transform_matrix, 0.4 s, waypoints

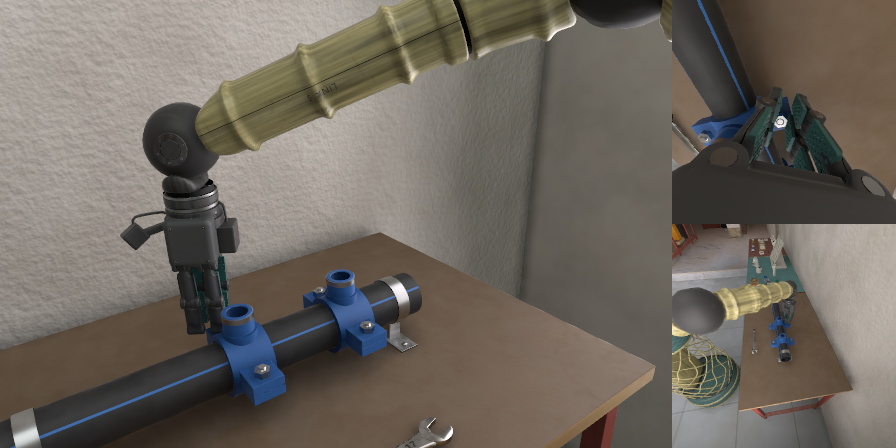R 845 37 98, 0 0 -100, 87 -49 0, 16. Camera 250 182 453, 80 -46 -37, -51 -86 -4
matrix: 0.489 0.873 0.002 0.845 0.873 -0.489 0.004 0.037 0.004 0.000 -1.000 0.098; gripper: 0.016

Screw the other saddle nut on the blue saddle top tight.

matrix: 0.983 0.185 0.002 0.854 0.185 -0.983 0.003 0.025 0.003 -0.003 -1.000 0.097; gripper: 0.009
